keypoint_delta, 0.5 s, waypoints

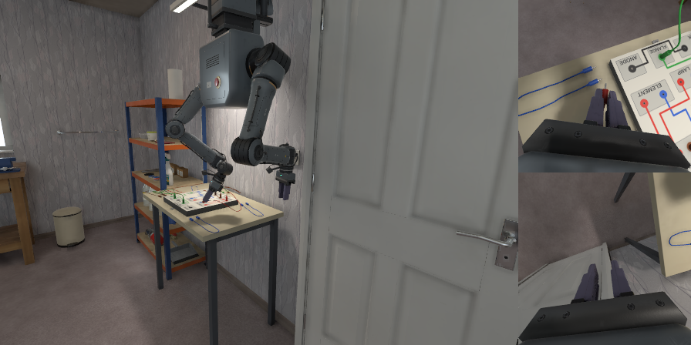R 125 366 1210, -5 100 0, -51 -3 86, 25. L -295 449 1408, -53 85 -7, -14 0 99, 11. Base. Camera 1355, 0 20 98, 100 -2 0

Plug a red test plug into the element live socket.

R500500500501500501501500501 L440429505605535507594534529 B500500500
